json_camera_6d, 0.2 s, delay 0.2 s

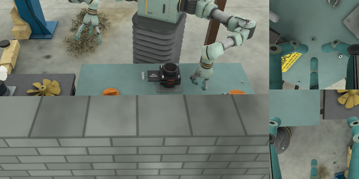R -286 -328 1555, -21 84 50, -87 -39 29, 142, tips 0 -82 147, 71 41 147, -71 41 147. L 380 -23 1418, 0 69 72, -94 -25 25, 30, tips 0 25 133, 19 -11 132, -18 -11 132. Base. Camera 1979, -1 -69 -73
{"right": {"position": [-0.286, -0.328, 1.555], "rotation": [-0.441, 0.380, -0.813, -0.873, -0.390, 0.291], "gripper": 0.142, "thumb": [0.000, -0.082, 0.147], "index": [0.071, 0.041, 0.147], "middle": [-0.071, 0.041, 0.147]}, "left": {"position": [0.380, -0.023, 1.418], "rotation": [-0.353, 0.677, -0.645, -0.936, -0.252, 0.247], "gripper": 0.030, "thumb": [0.000, 0.025, 0.133], "index": [0.019, -0.011, 0.132], "middle": [-0.018, -0.011, 0.132]}, "base": [0.000, 0.000, 0.000]}

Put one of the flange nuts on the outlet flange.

{"right": {"position": [-0.285, -0.328, 1.555], "rotation": [-0.441, 0.381, -0.813, -0.874, -0.390, 0.291], "gripper": 0.142, "thumb": [0.000, -0.082, 0.147], "index": [0.071, 0.041, 0.147], "middle": [-0.071, 0.041, 0.147]}, "left": {"position": [0.397, 0.022, 1.475], "rotation": [-0.051, 0.723, -0.689, -0.999, -0.033, 0.040], "gripper": 0.017, "thumb": [0.000, 0.019, 0.130], "index": [0.012, -0.007, 0.129], "middle": [-0.012, -0.007, 0.129]}, "base": [0.000, 0.000, 0.000]}
